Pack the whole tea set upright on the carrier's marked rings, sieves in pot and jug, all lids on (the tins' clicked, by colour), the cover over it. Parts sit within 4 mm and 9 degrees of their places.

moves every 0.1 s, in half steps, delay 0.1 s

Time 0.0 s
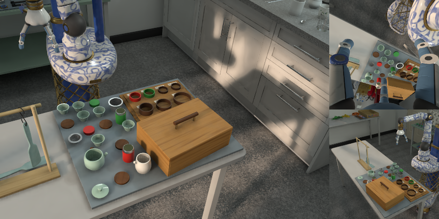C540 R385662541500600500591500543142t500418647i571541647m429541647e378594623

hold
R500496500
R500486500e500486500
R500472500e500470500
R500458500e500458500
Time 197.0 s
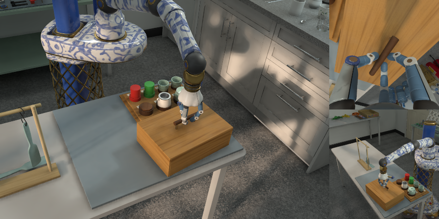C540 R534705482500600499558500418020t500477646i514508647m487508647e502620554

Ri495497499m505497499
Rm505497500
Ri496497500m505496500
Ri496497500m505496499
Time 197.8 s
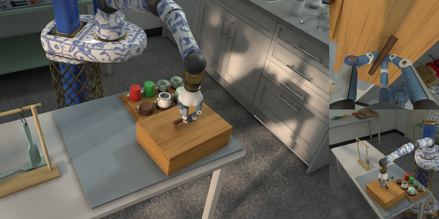C540 R534705482500600499558500418011t500476646i507505648m494504648e502620554

Rt500527486i470482471m532481470
R500494500i471483473
R500478500
R499458503
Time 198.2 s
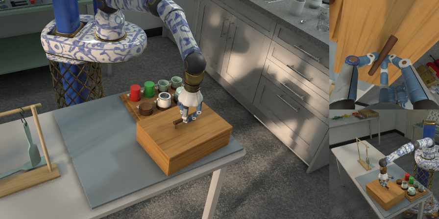C540 R534706482500600500557500418006t500478646i505503646m495503646e502620554

R494432513
R491412527500502500500
R485410546500504500500
R476420564e500412566
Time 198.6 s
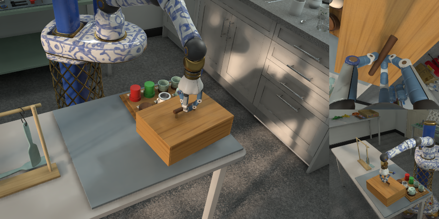C540 R532691486500600499557499418006t500478646i505503646m496503646e501611558

R471434579503504501500e498416577
R470444587503506501500
R467456591503506501500
R466464593501506502500
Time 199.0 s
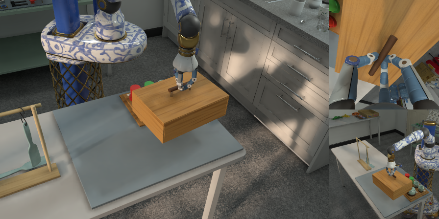C540 R527679502501600499554499416006t500478646i506503646m496503646e500592574

R465472596501506502500
R464476600503506501500
R464482600503506501500
R463488598
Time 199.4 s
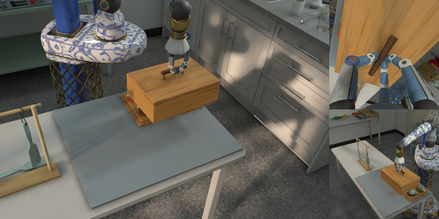C540 R518673525501600499549498413006t500478646i506503646m496503646e490574594

R465498596501504504500e454458561
R466504593503504501500e453464553
R472514580503504501500m530482472e459474538
R476520562
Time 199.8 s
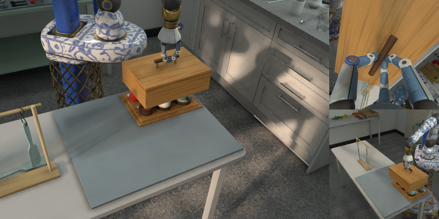C540 R512674542501600499547499412006t500478646i506503646m496503646e482567603

R487516535
R496508512
R499502503
hold
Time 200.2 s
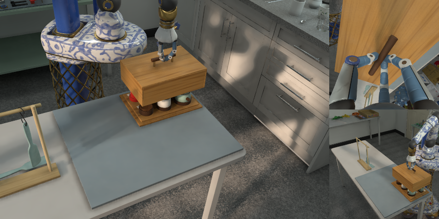C540 R510677548500600499547499412006t500478646i505503646m496503646e478565606

hold
hold
hold
R501516497501502502500
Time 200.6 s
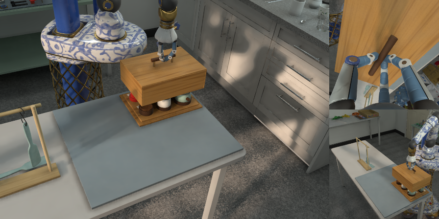C540 R510677548500600499547500412006t500478646i505503646m496503646e478565606

R502534495
R502546495
R499550498
R497552499
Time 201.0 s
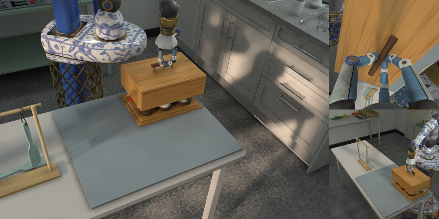C540 R510686548499600500546500411006t500478646i505503646m496503646e484568604

R500552500
R500550500500502500500
R498548501
R498540501
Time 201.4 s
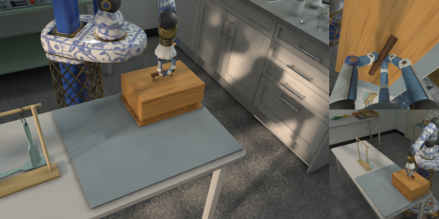C540 R510698547498600500545500411006t500478646i505503646m496503646e491573600

R497526499
R498510501
hold
R500500500
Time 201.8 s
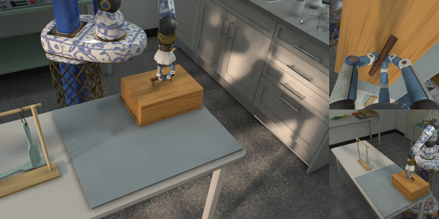C540 R510703547499600500545500411006t500478646i505503646m496503646e494576597

hold
R500502500t500519491i477487481m524486480
R500504500t500507498i491495495m509495495
R500504500t500499500i501500500m499500500
Rt500499500i501501500m499501500
Rt500498499i501501499m499501499
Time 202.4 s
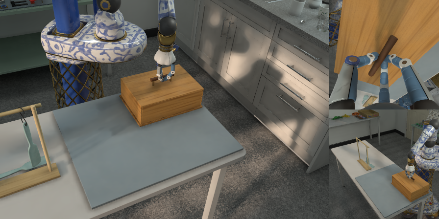C540 R510703547499600500545500411008t500477646i507503646m495503647e495577597

Rt500498499i501501499m499501499
Rt500494500i505503500m494503500
Rt500489501i515509500m485508500
Rt500484501i520512500m479512500
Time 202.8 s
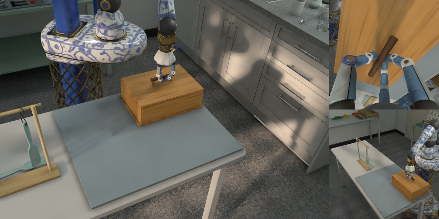C540 R510703547499600500545500411018t500472646i510506646m491506646e495577596

Rt500484501i520512501m479512501
Rt500490500m486508500
Rt500497500
Rt500502500
